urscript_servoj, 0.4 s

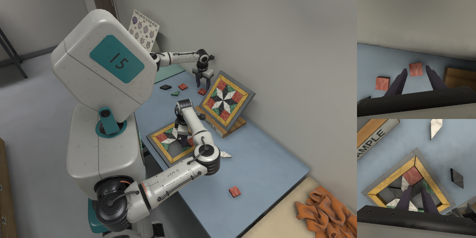R joints 92 -12 -99 80 -87 81 117, 360 140 38, 0 0 -100, -43 -90 0, 33. L joints 93 47 -107 43 97 -74 33, 605 528 48, 14 10 -99, 60 -80 0, 63. Torso joints 360. Camera 178 -481 927, 16 65 -74, 96 -26 -2
servoj([1.6009, -0.2105, -1.7214, 1.3970, -1.5144, 1.4224, 2.0449]) # right
rq_move(188) # right
servoj([1.6279, 0.8203, -1.8655, 0.7529, 1.6873, -1.2841, 0.5734]) # left
rq_move(129) # left
set_torso([0.360])

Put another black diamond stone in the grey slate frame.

rq_move(158) # right
servoj([1.6076, 0.8331, -1.8618, 0.7709, 1.6829, -1.2624, 0.5721]) # left
